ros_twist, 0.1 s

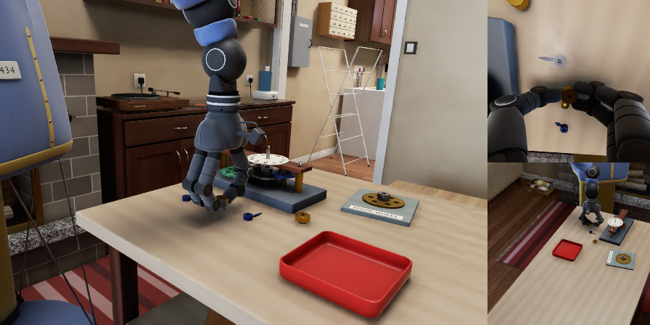R 702 -183 21, 1 1 -100, -49 -87 -1, 14, tips 0 -21 158, 15 16 160, -15 15 160. Camera 845 -823 278, -15 95 -26, 98 17 4

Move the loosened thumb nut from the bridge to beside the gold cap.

twist: {linear: {x: 0.005, y: -0.018, z: -0.055}, angular: {x: -0.01, y: -0.01, z: -0.17}}
gripper: {position: 0.000}
thumb: {thumb_x: 0.000, thumb_y: 0.000, thumb_z: 0.000}
index: {index_x: 0.000, index_y: 0.000, index_z: 0.000}
middle: {middle_x: 0.000, middle_y: 0.000, middle_z: 0.000}
